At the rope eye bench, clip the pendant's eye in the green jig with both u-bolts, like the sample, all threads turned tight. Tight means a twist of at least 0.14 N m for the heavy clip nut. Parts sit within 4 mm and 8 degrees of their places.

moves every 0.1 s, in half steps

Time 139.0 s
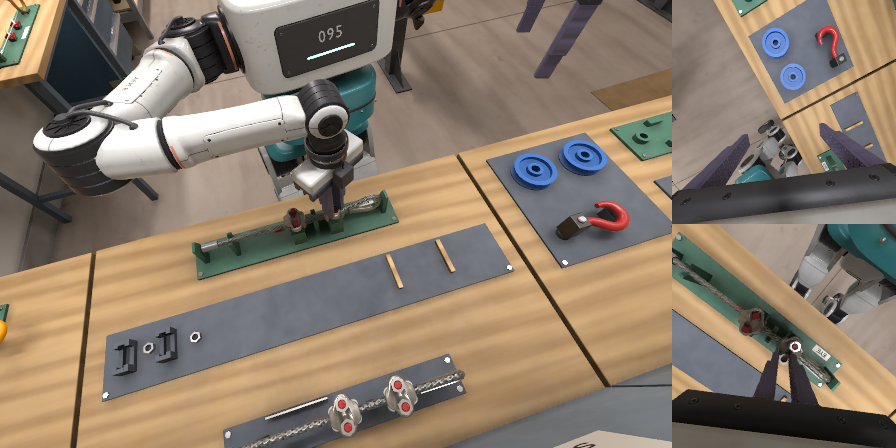C561 R493641336500600501569499573019e421570315 L587590388500600500494500400128e611556451

hold
R500500500500508500500
R500500500500546500500
R500500500500588500500e502484504
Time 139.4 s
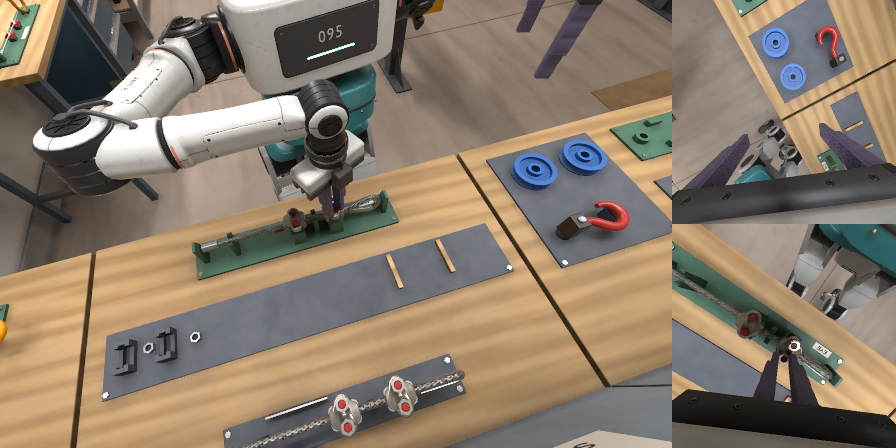C561 R493641336500600501579499561019e421570315 L587590388500600500494500400128e611556451

R500500500500606500500
R500500500500608500500
R500500500500608500500
R500500500500608500500e502482504
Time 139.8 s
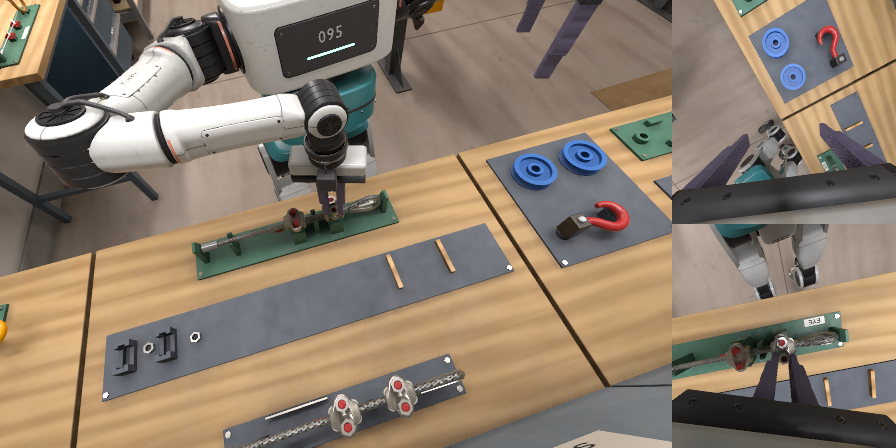C561 R493641336501600500599499484019e421567316 L587590388500600500494500400128e611557451

R500500500500610500500
R500500500500610500500
R500500500500608500500
R499498502500608500500e503480505
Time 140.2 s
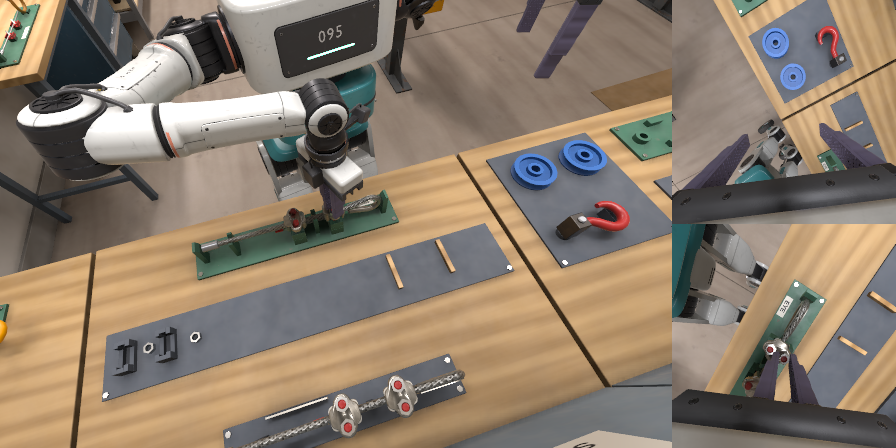C561 R493641336500600499554499416019e421564317 L587590388500600500494500400128e611556451

R499498502500610500500
R500500500500610500500
R500500500500610500500e500482506
R500498500500608500500
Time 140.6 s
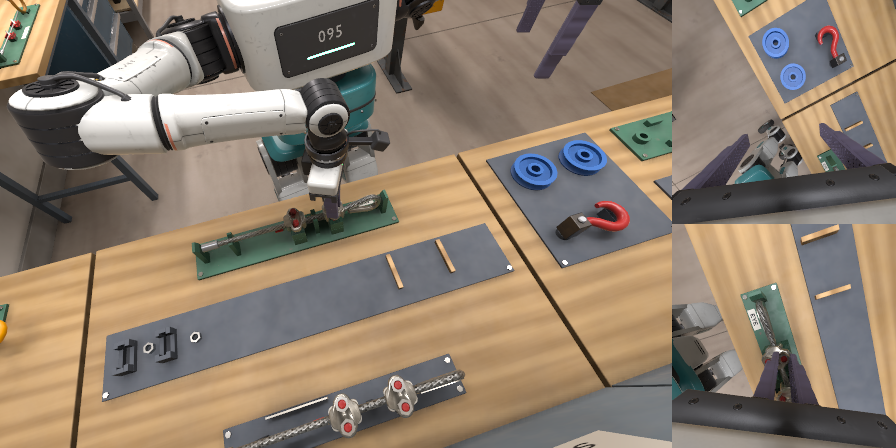C561 R493641336500600499473499404019e422560318 L587590388500600500494500400128e611557451

R500498500500608500500
R500498500500610500500e502480507
R500498500500610500500
R500498500500608500500
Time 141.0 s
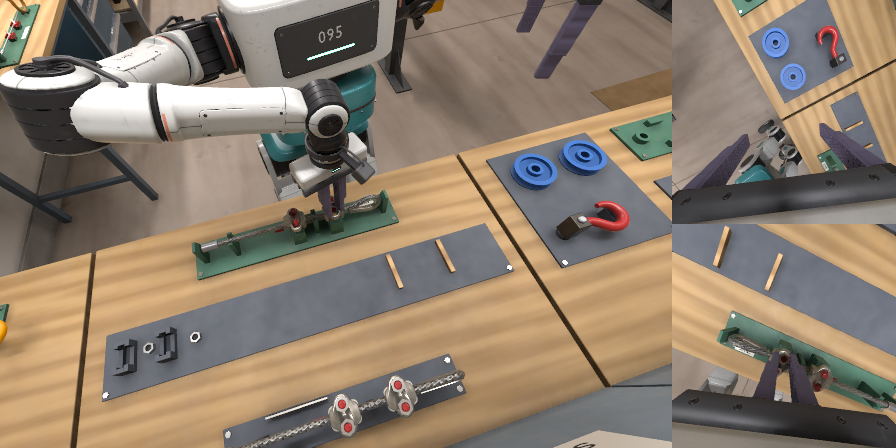C561 R493641336500600500411500455019e422556319 L587590388500600500494500400128e611557450

R500498500500608500500e505476510
R500498500500602500510
R500498500500564500500
hold
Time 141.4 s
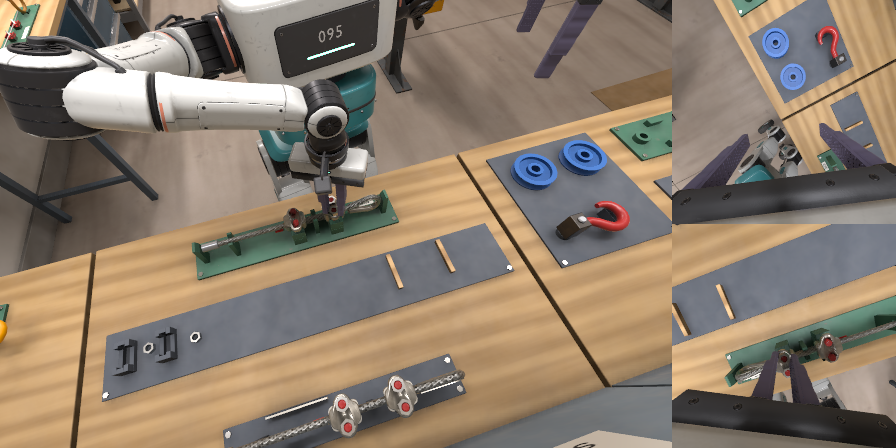C561 R493641336500600500402500522029e423552321 L587590388500600500494500400128e611556451

hold
R500502500499494502500
R500504500499462502500
R500506500500426500500
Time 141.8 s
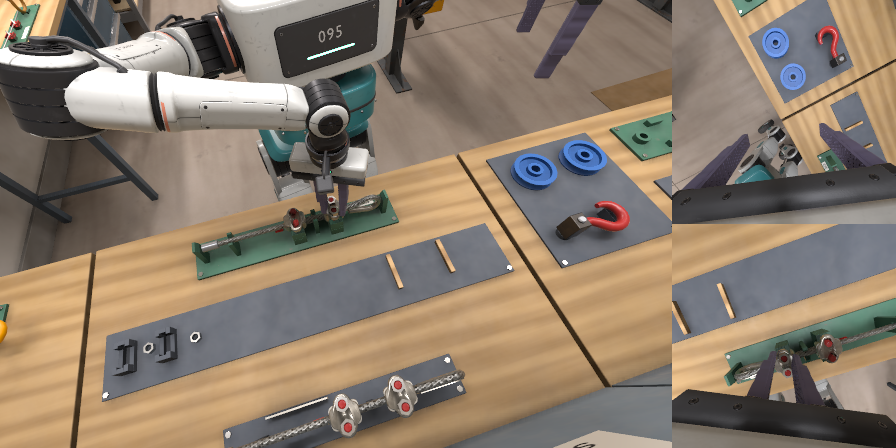C561 R493641336499600500401499511029e423552321 L587590388500600500494500400128e611556451

R500506500500410500500
R500504500500410500500
R500500500500410500500e494512495
R500500500500416500484
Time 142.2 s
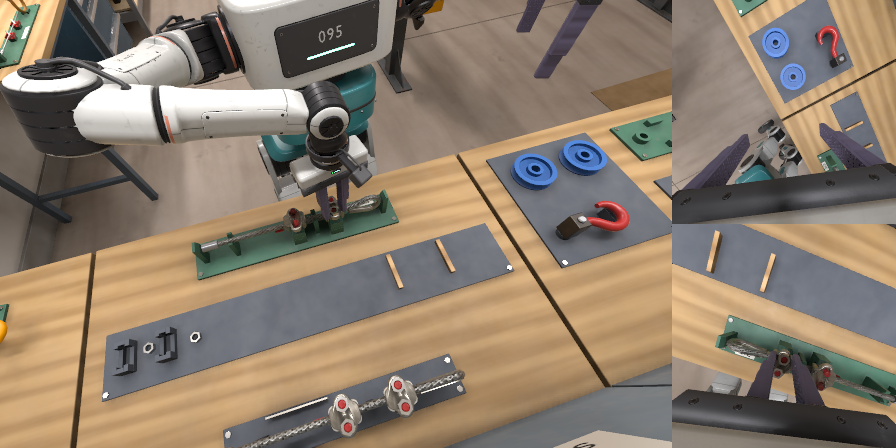C561 R493642336500600500412499453029e423557319 L587590388500600500494500400128e611556451

R500500500500448500500
R500500500500482500500
hold
hold
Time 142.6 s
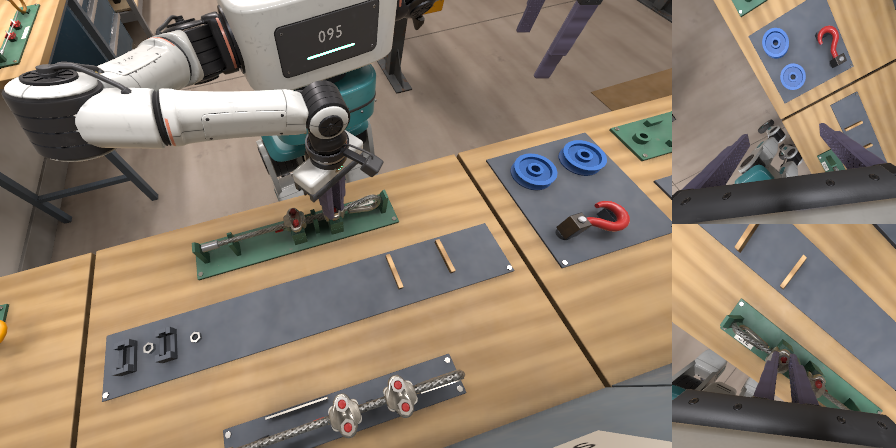C561 R493642336500600499432499427019e422558319 L587590388500600500494500400128e611556451

hold
R500500500500508500500
R500500500500540500500
R500500500500572500500e500484506
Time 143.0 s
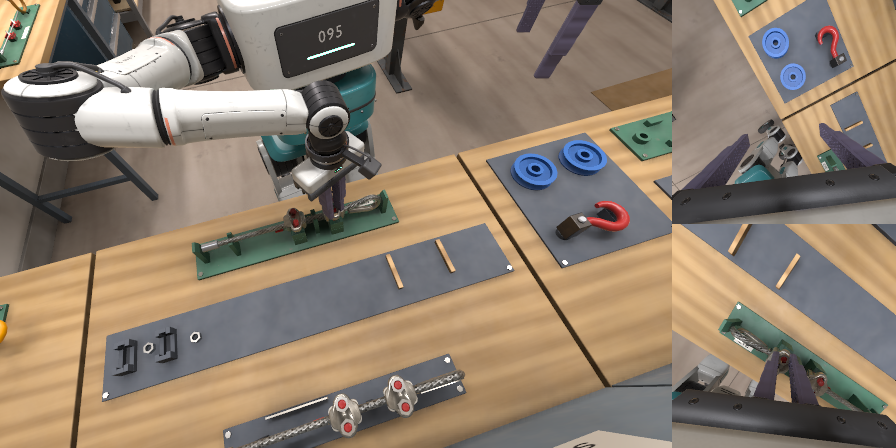C561 R493642336500600499427499432019e423557319 L587590388500600500494500400128e611556451

R500500500500588500500
R500500500500590500500
R500500500500590500500
R500500500500584500510e502482507
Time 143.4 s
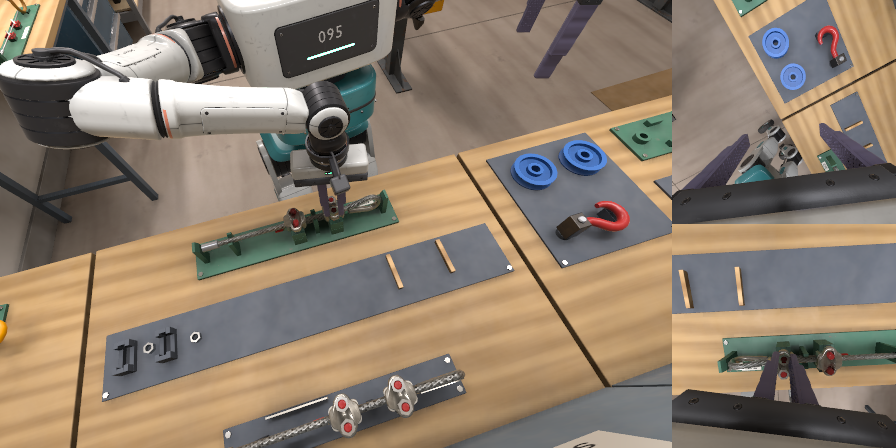C561 R493642336500600500400500491019e423554320 L587590388500600500494500400128e611557451

R500500500500552500500
R500500500500518500500
hold
hold
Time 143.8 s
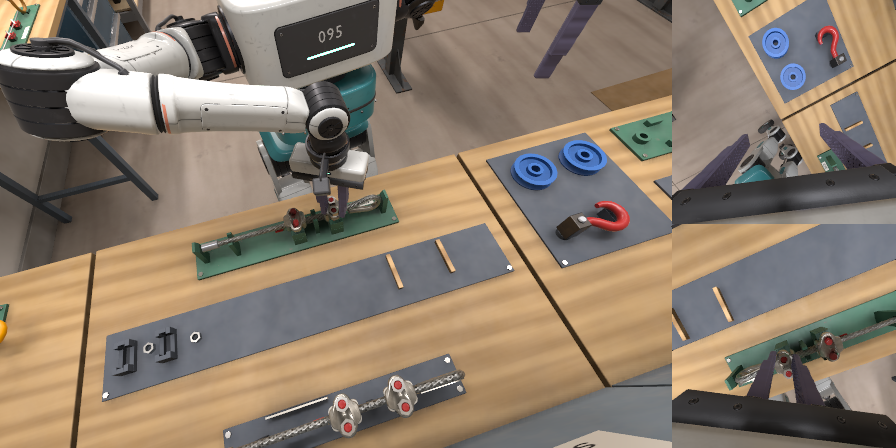C561 R493642336500600500403500523029e424552321 L587590388500600500494500400128e611557450

hold
R500500500500494500500
R500500500500462500500
R500500500500426500500
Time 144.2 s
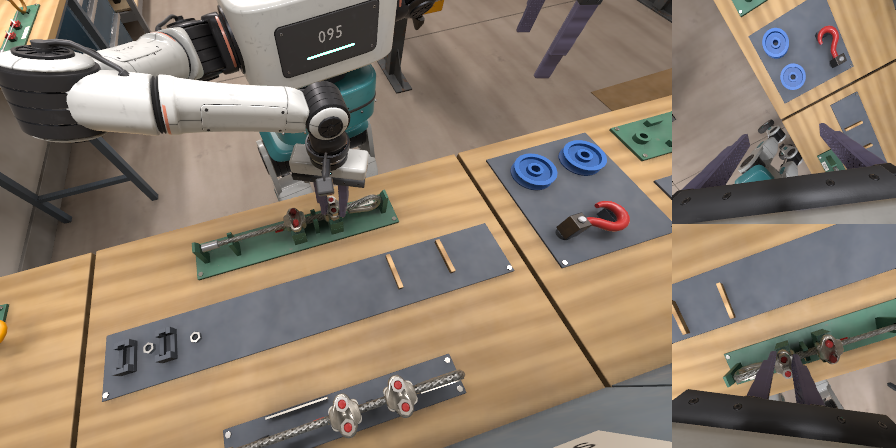C561 R493642336500600500401500511029e423553320 L587590388500600500494500400128e611557451

R500500500500412500500
R500500500500410500500e497512495
R500500500500410500500
R500500500500416500484
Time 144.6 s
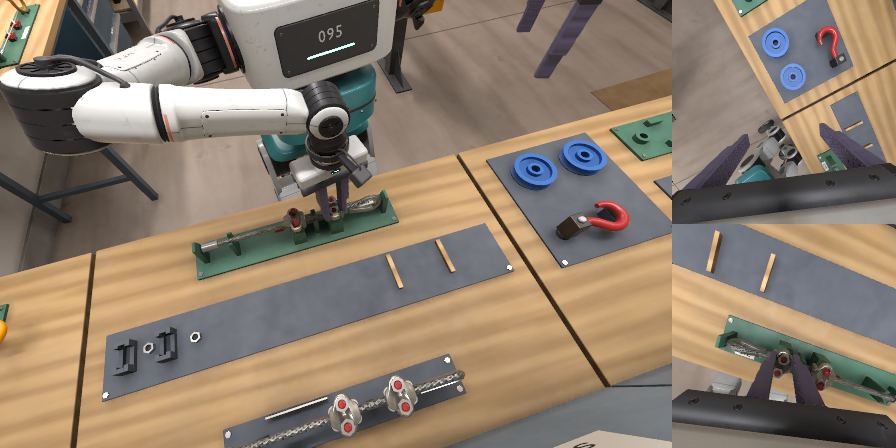C561 R493642336500600500412500453029e423556319 L587590388500600500494500400128e611556451

R500500500500448500500
R500500500500482500500
hold
hold
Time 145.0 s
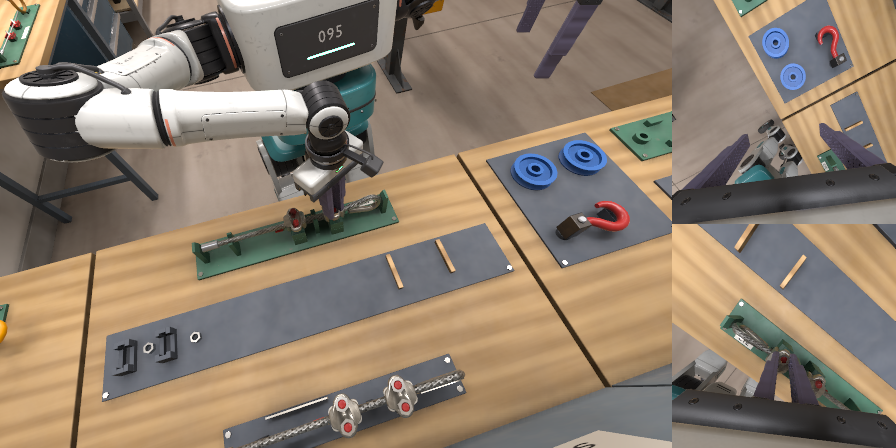C561 R493642336500600500431499427019e422558319 L587590388500600500494500400128e611556451

hold
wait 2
R500500500500538500500
R500500500500578500500e500484506
R500500500500590500500
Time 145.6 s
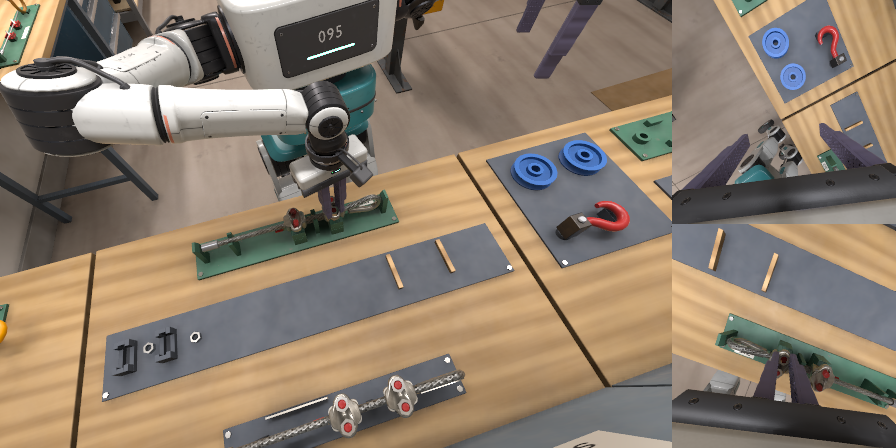C561 R493642336500600500409500458019e423556319 L587590388500600500494500400128e611556451

R500500500500590500500
R500500500500590500500
R500500500500584500510e503480508
R500500500500554500500
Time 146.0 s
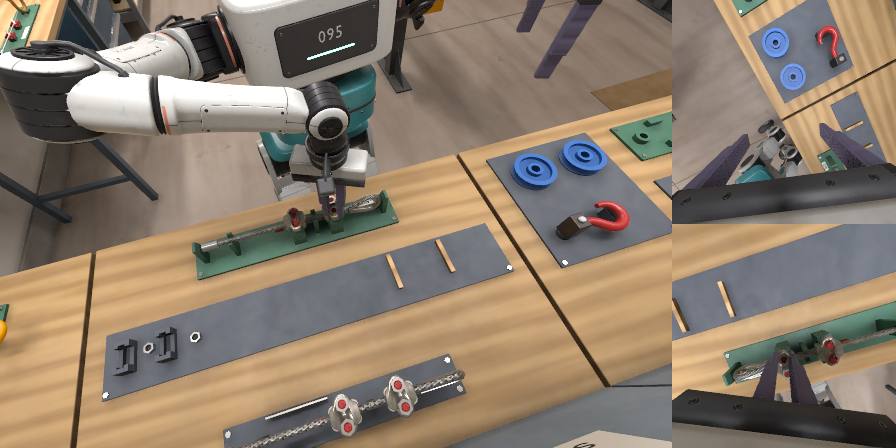C561 R493642336500600500401500515019e423553321 L587590388500600500494500400128e611557451

hold
hold
R500500500500492500500
R500500500500460500500
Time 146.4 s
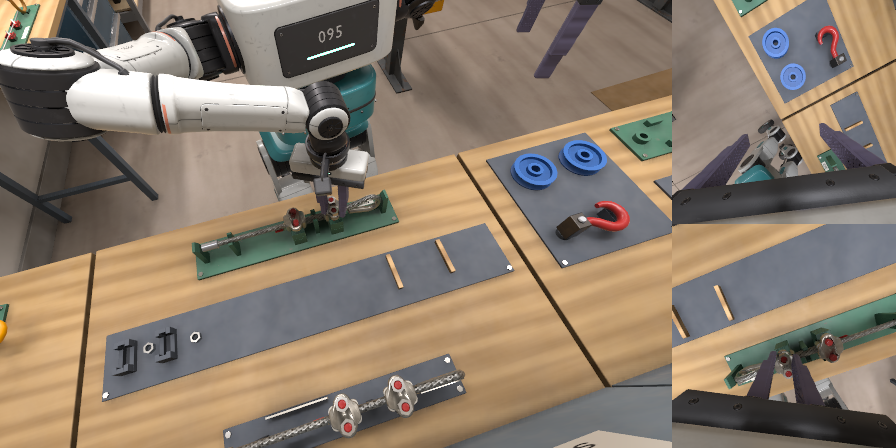C561 R493642336500600500402500521029e424552321 L587590388500600500494500400128e611557450

R500500500500428500500
R500500500500412500500
R500500500500410500500
R500500500500410500500e497512495
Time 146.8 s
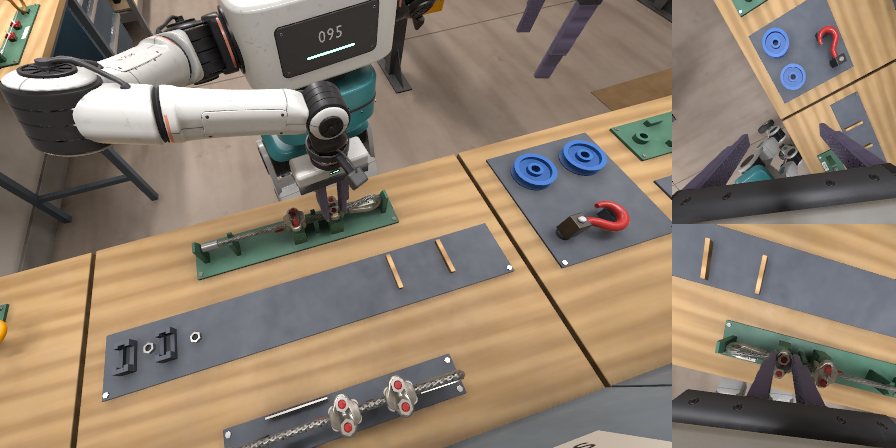C561 R493642336500600500412500453029e423556319 L587590388500600500494500400128e611557450

R500500500500416500484
R500500500500448500500
R500500500500482500500
hold
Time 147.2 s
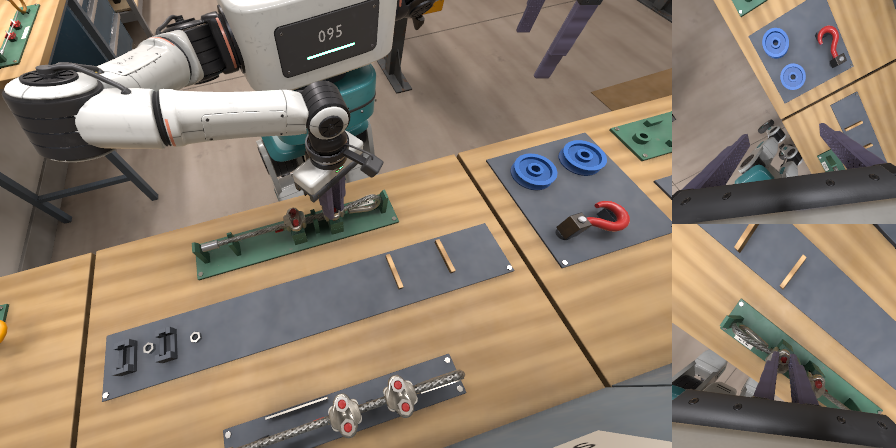C561 R493642336500600500432499427019e422558319 L587590388500600500494500400128e611556451

hold
hold
R500500500500506500500
R500500500500538500500
R500500500500574500500
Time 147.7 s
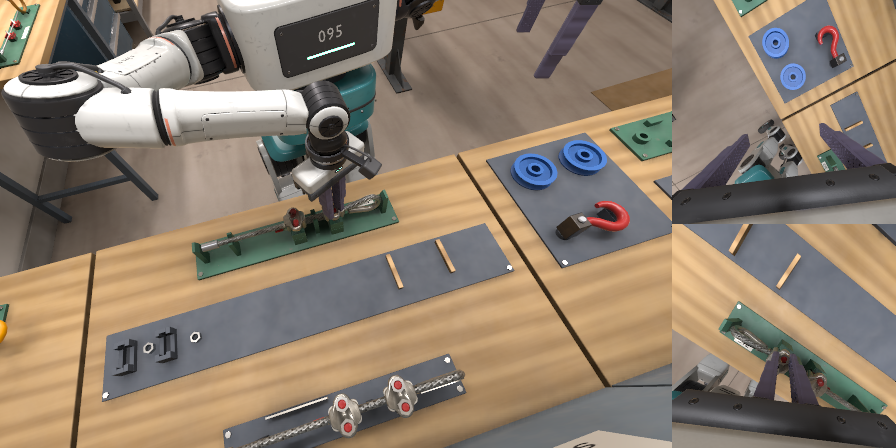C561 R493642336500600500423499436019e423557319 L587590388500600500494500400128e611556451

R500500500500588500500e503480508
R500500500500590500500
R500500500500592500500
R500500500500586500510
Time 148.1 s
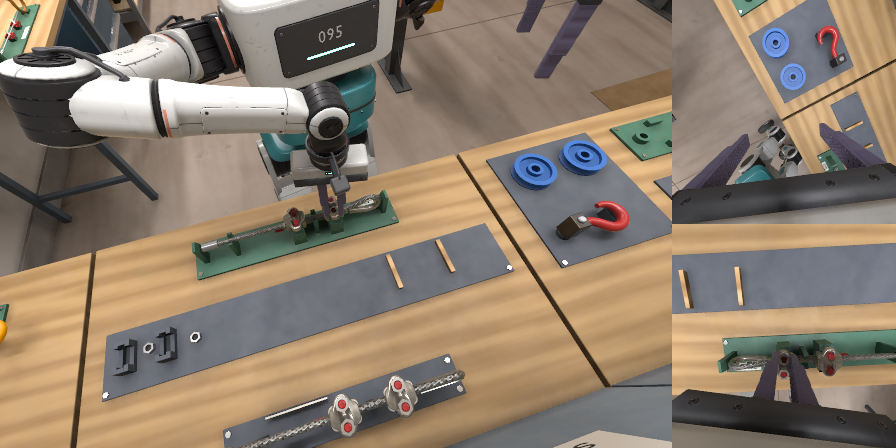C561 R493642336500600500400500491019e423554320 L587590388500600500494500400128e611557450

R500500500500552500500
hold
R500500500500502500500
R500500500500494500500
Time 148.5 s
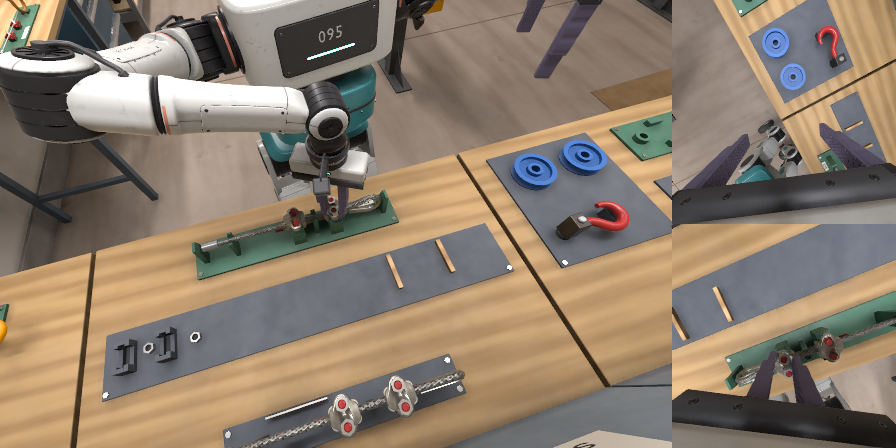C561 R493642336500600500403500523029e423553321 L587590388500600500494500400128e611557450

R500500500500460500500
R500500500500426500500e498510496
R500500500500412500500
R499500502500410500500
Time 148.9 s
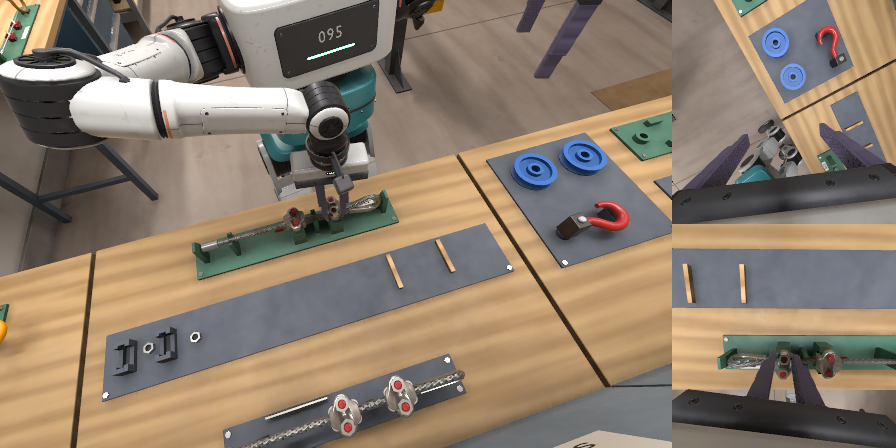C561 R493642336500600500403500477029e423555320 L587590388500600500494500400128e611557450

R500500500500410500500
R501500498500416500484
R500500500500448500500
hold
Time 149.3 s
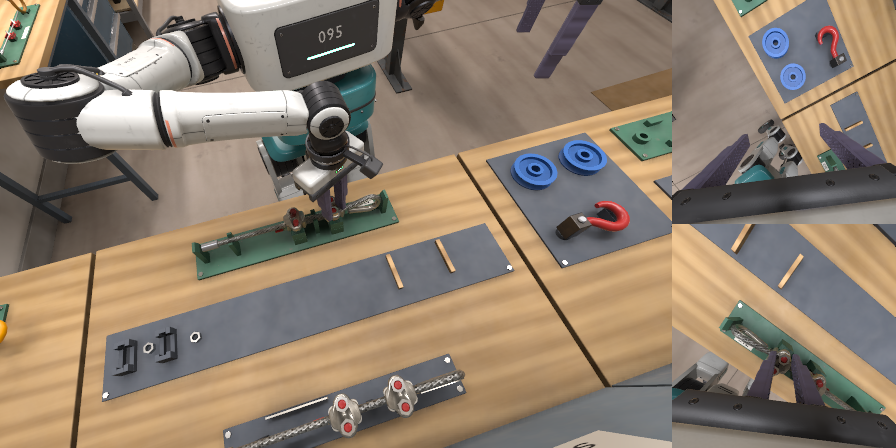C561 R493642336500600500431499428029e422558318 L587590388500600500494500400128e611557450

R500500500500498500500
hold
hold
R500500500500506500500e500492503
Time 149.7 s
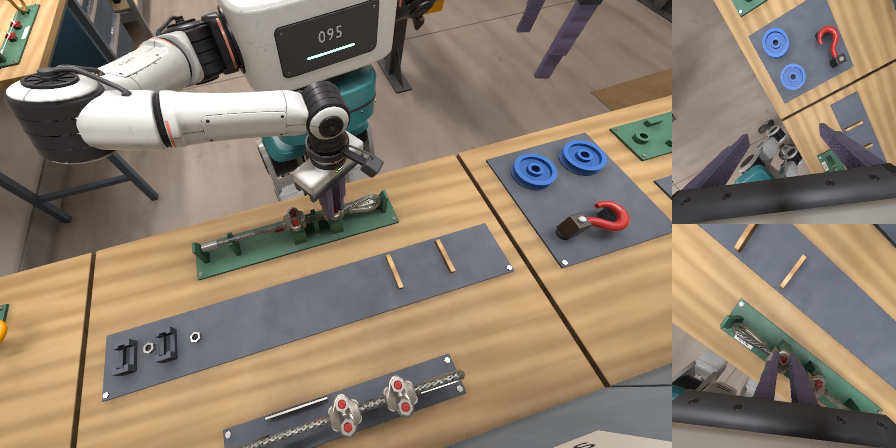C561 R493642336500600500431499427019e422559318 L587590388500600500494500400128e611557450

R500500500500538500500e502486504
R500500500500574500500
R500500500500588500500
R500500500500590500500
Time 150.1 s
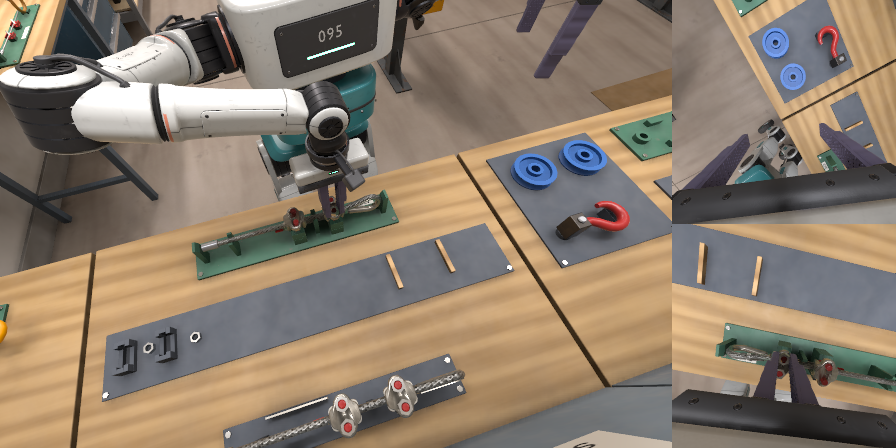C561 R493642336500600500406500465019e423556319 L587590388500600500494500400128e611556451

R500500500500592500500e503480508
R500500500500584500510
R500500500500552500500
hold
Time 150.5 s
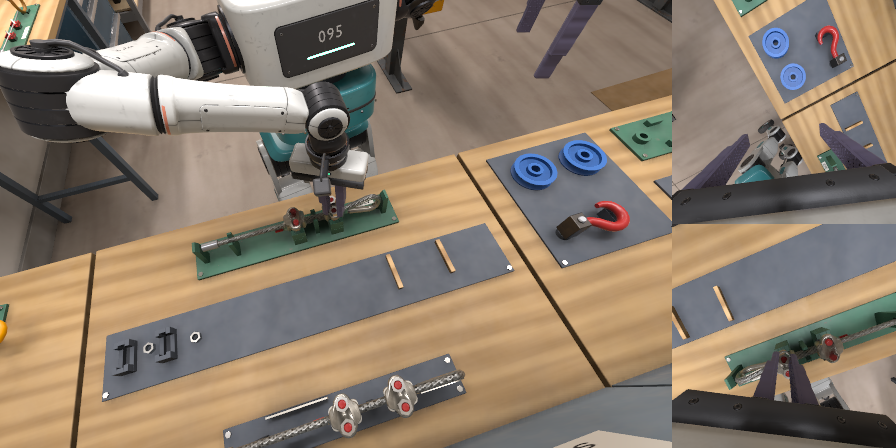C561 R493642336500600500403500523019e423553321 L587590388500600500494500400128e611556451

hold
hold
R500500500500500500500
R500500500500494500500
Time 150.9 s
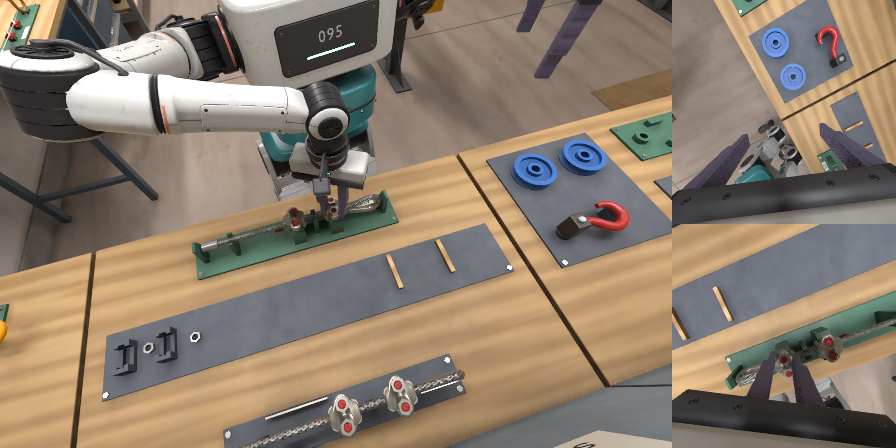C561 R493642336500600500403500522029e423553321 L587590388500600500494500400128e611556451

R500500500500462500500
R500500500500426500500
R500500500500412500500
R500500500500410500500
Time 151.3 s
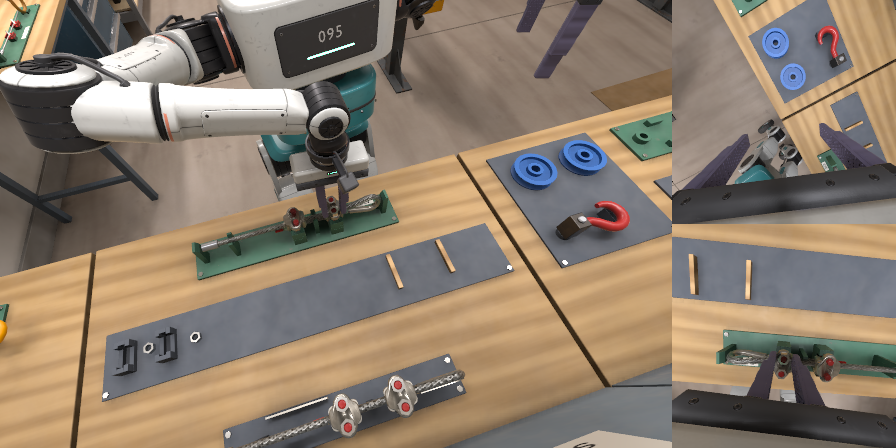C561 R493642336499600500405500468029e423556319 L587590388500600500494500400128e611556451

R500500500500410500500e495510496
R500500500500416500484
R500500500500448500500
R500500500500482500500
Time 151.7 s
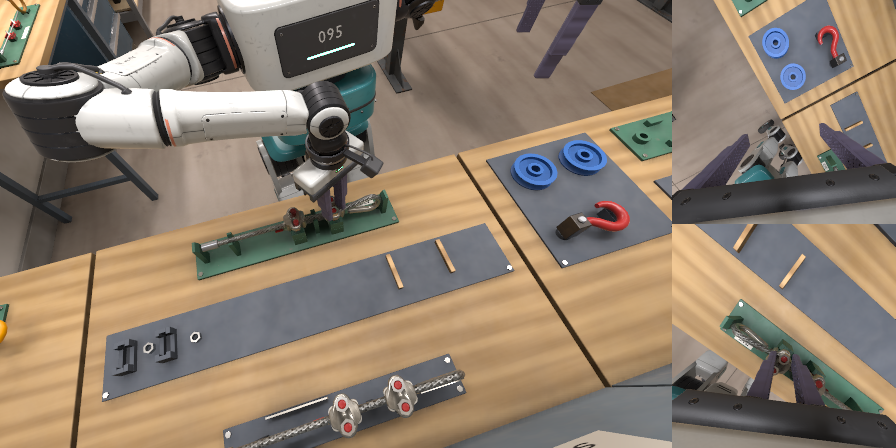C561 R493642336500600500431499427020e422558319 L587590388500600500494500400128e611557451

hold
hold
hold
R500500500500508500500
R500500500500540500500
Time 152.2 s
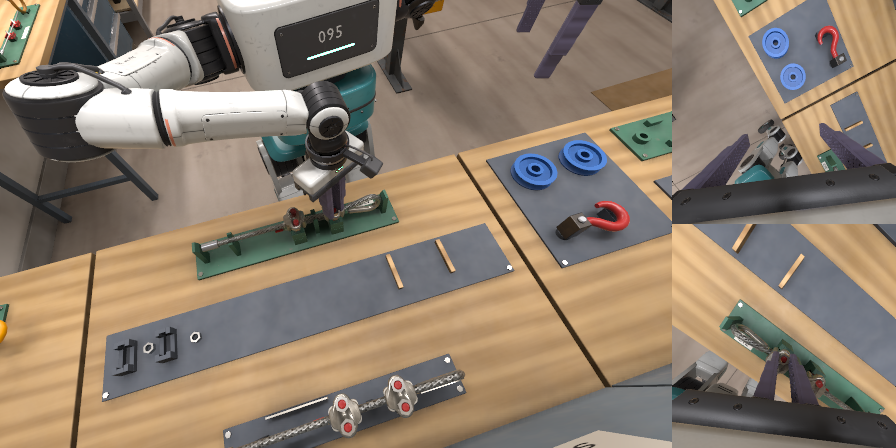C561 R493642336500600500430499429019e422558319 L587590388500600500494500400128e611557450

R500500500500572500500
R500500500500588500500e502482507
R500500500500590500500
R500500500500590500500
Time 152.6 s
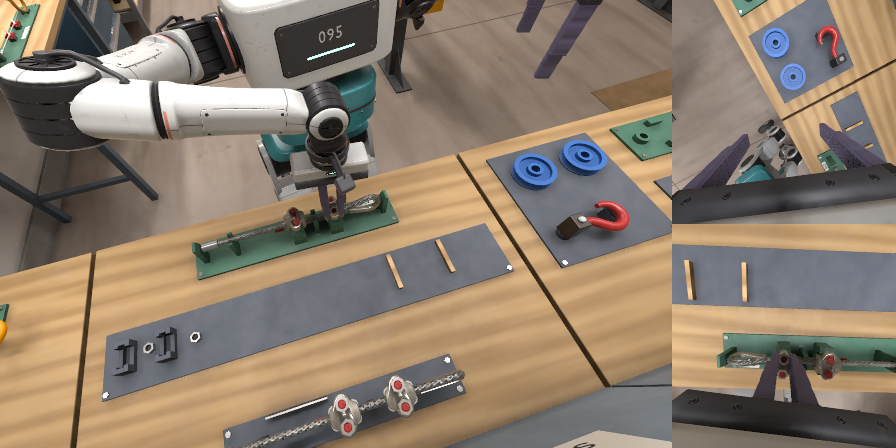C561 R493642336500600500402500482019e423555320 L587590388500600500494500400128e611557450

R500500500500584500510
R500500500500552500500
R500500500500518500500
hold
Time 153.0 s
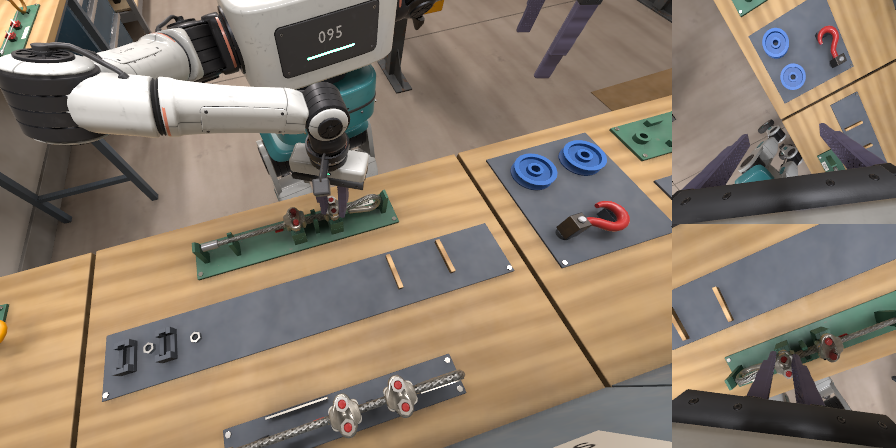C561 R493642336500600500403500523029e423553320 L587590388500600500494500400128e611557450

R500500500500494500500
R500500500500460500500
R500500500500426500500e500506497
R500500500500412500500
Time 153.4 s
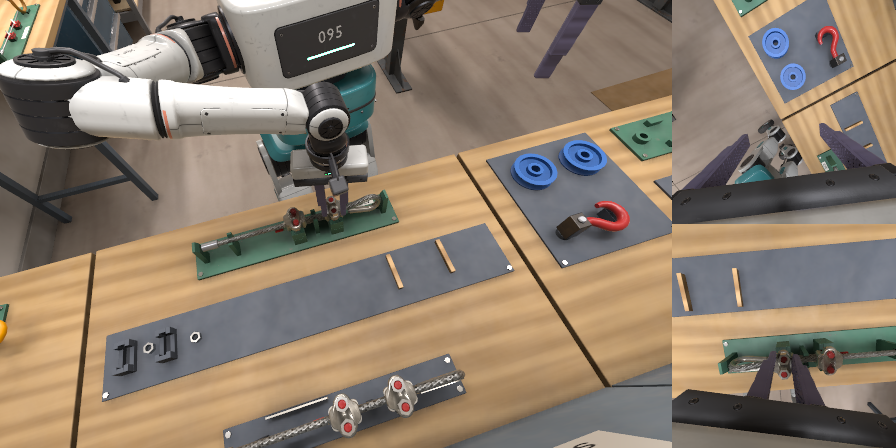C561 R493642336500600500401500485029e423554320 L587590388500600500494500400128e611557450

R500500500500410500500
R500500500500410500500
R500500500498416499484
R500500500500448500500
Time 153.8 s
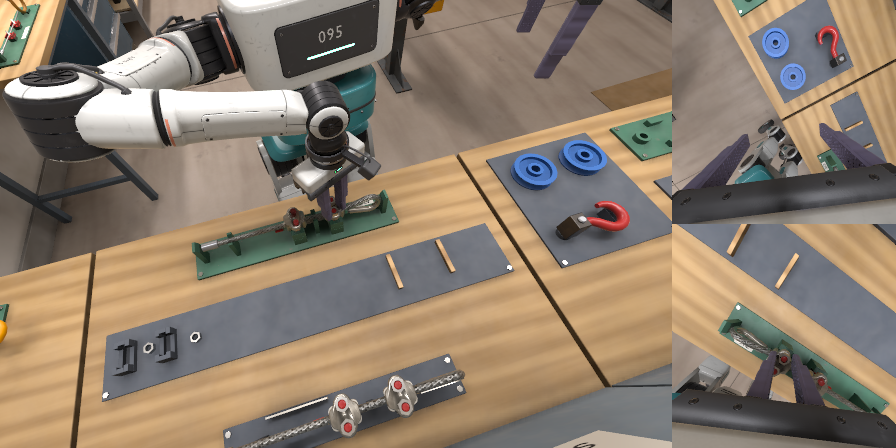C561 R493642336500600500429500429029e422558319 L587590388500600500494500400128e611557450

R500500500500482500500
hold
hold
hold
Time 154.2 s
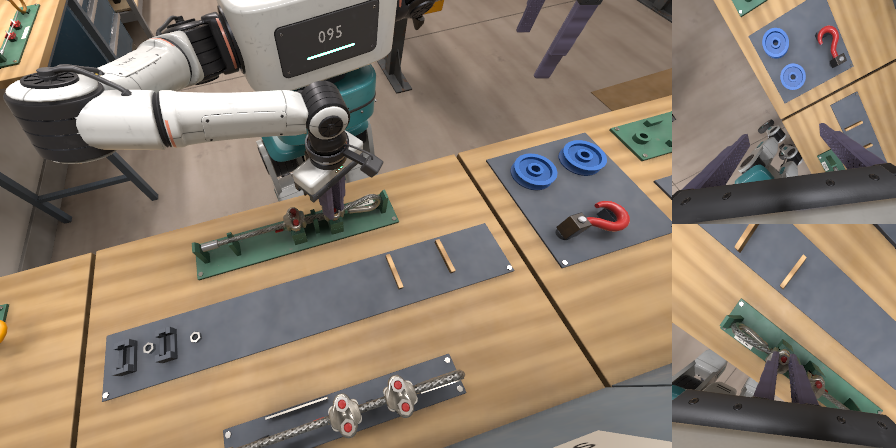C561 R493642336500600499432499427019e422558318 L587590388500600500494500400128e611557450

R500500500500506500500
R500500500500540500500
R500500500500574500500e500482506
R500500500500588500500
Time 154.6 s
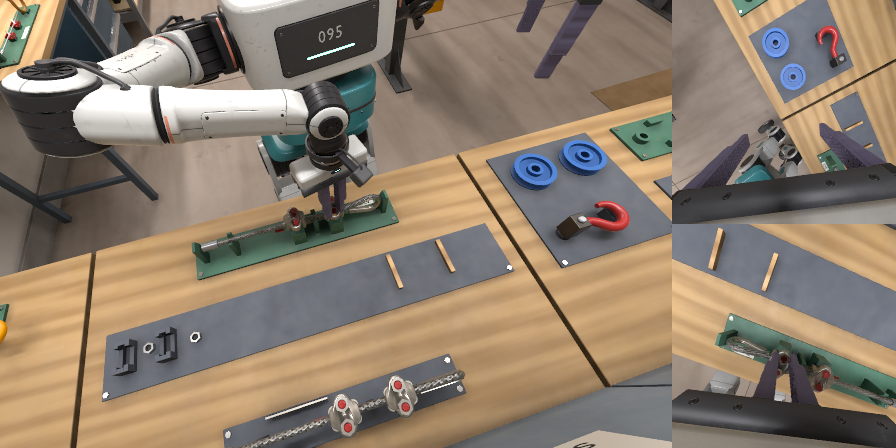C561 R493642336500600500413500450019e423557319 L587590388500600500494500400128e611557451

R500500500500590500500
R500500500500590500500
R500500500500584500510e503480508
R500500500500552500500
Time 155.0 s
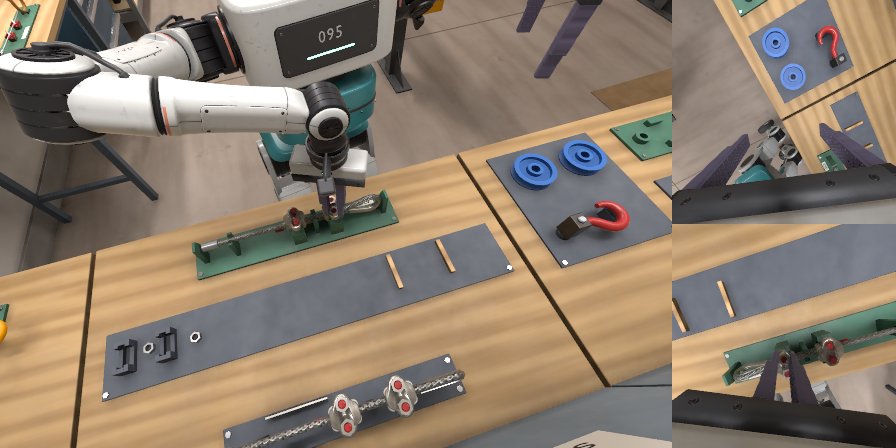C561 R493642336500600500401500515019e423553320 L587590388500600500494500400128e611557451

R500498500500518500500
hold
R500500500
hold
R500500500500500500500
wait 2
R500500500500462500500
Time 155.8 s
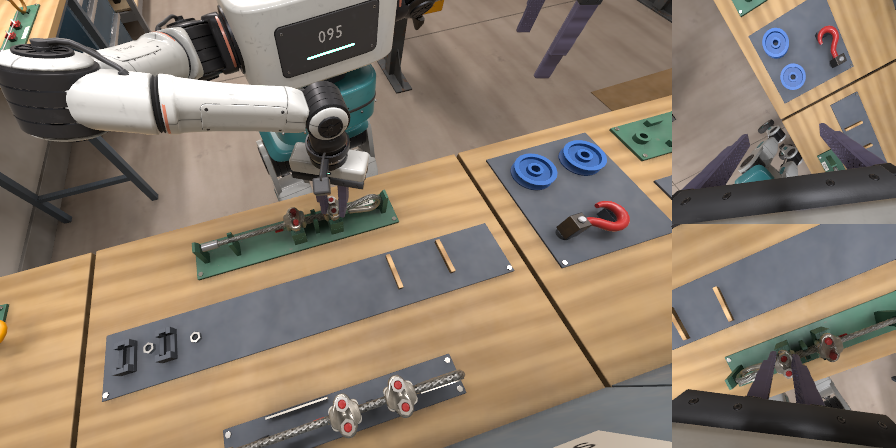C561 R493642336500600500403500523029e423552321 L587590388500600500494500400128e611557451

R500500500500422500500
R500502500500410500500
R500500500500410500500
R500500500500410500500e497512495
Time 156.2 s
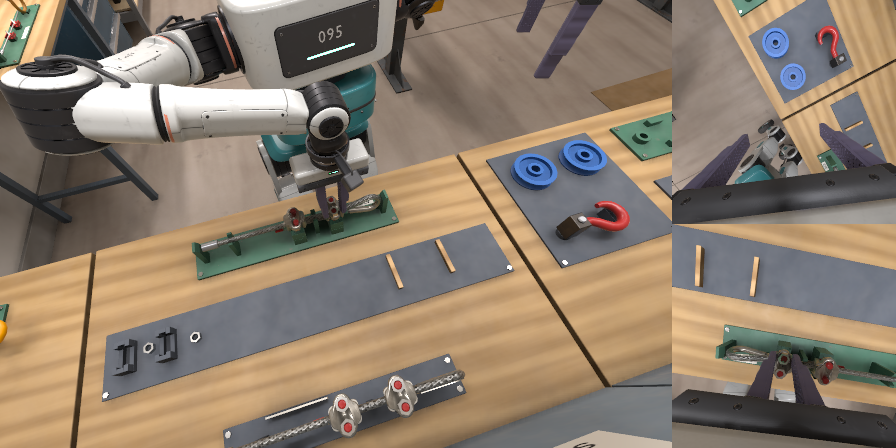C561 R493642336500600500408500460029e423557319 L587590388500600500494500400128e611557451

R500500500500416500484
R500500500500448500500
R500500500500482500500
hold
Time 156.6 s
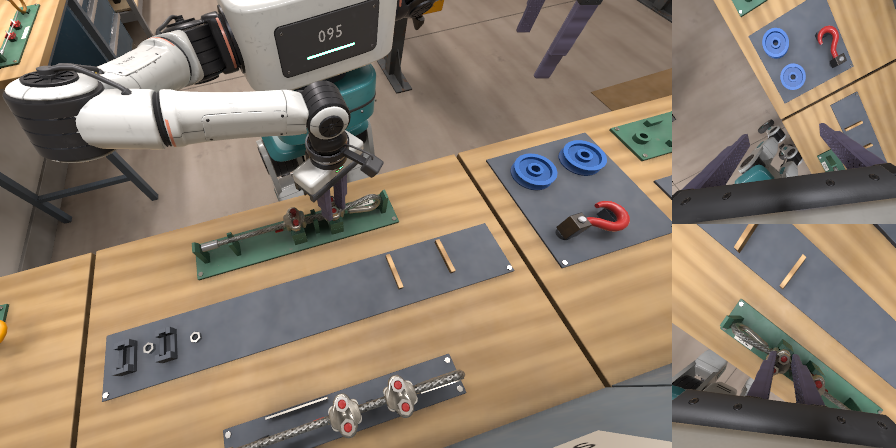C561 R493642336500600500432499427029e422558318 L587590388500600500494500400128e611556451

hold
hold
R500500500500506500500
R500500500500538500500
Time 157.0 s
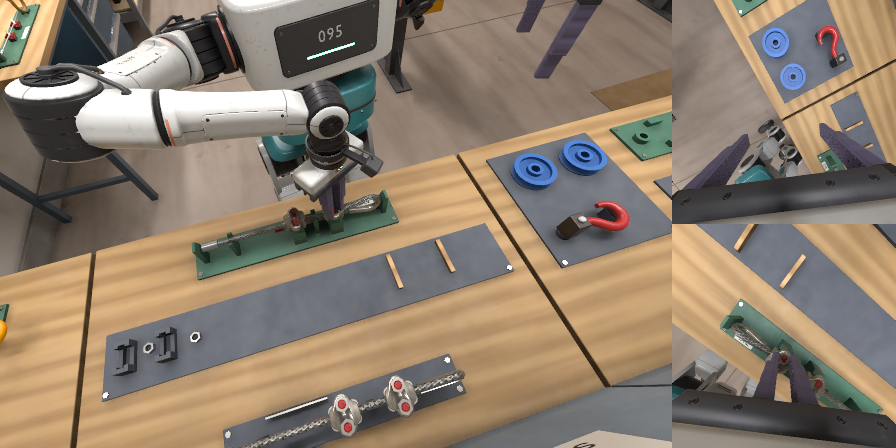C561 R493642336500600500430499428019e422558318 L587590388500600500494500400128e611556451

R500500500500574500500
R500500500500590500500e502482507
R500500500500592500500
R500500500500590500500
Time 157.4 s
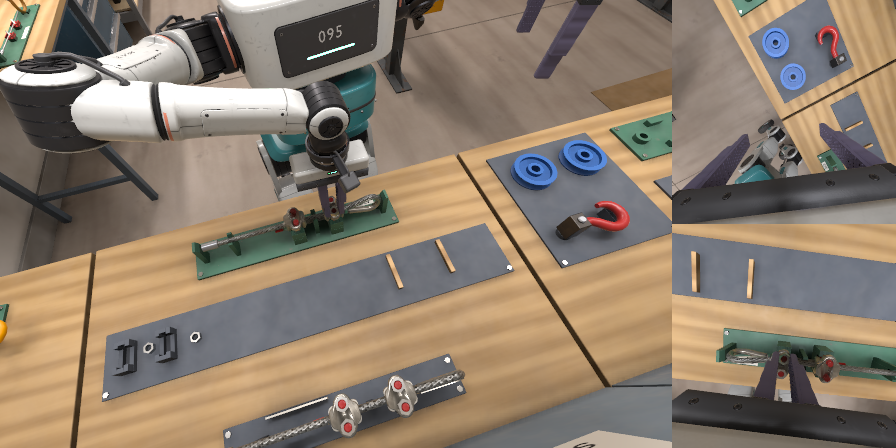C561 R493642336500600500403500474019e423555320 L587590388500600500494500400128e611557451

R500500500500584500510
R500500500500552500500
R500500500500518500500
hold
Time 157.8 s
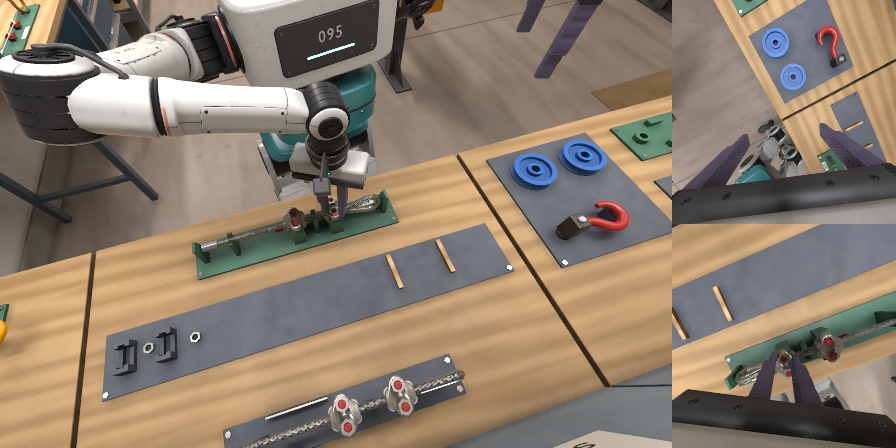C561 R493642336500600500403500523026e423553320 L587590388500600500494500400128e611556451

R500500500500494500500
R500500500500460500500e500500500
R500500500500426500500
R500500500500412500500
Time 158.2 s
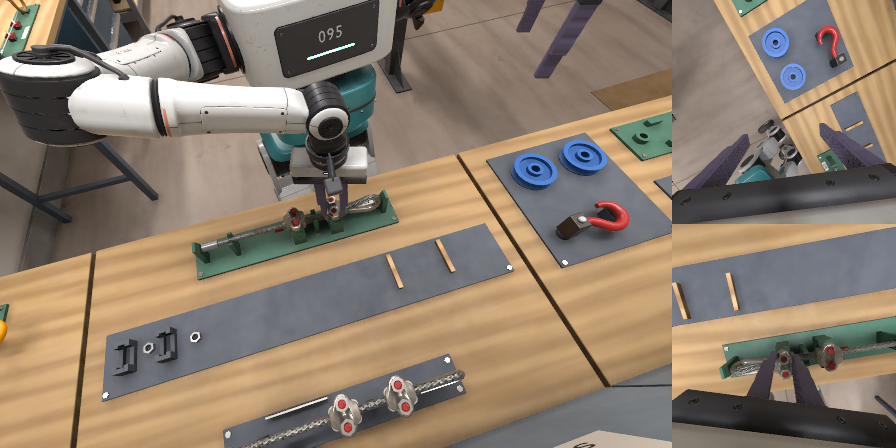C561 R493642336500600500400500494029e423554320 L587590388500600500494500400128e611556451

R500500500500410500500
R500500500500410500500
R500500500500416500484
R500500500500448500500e498504499
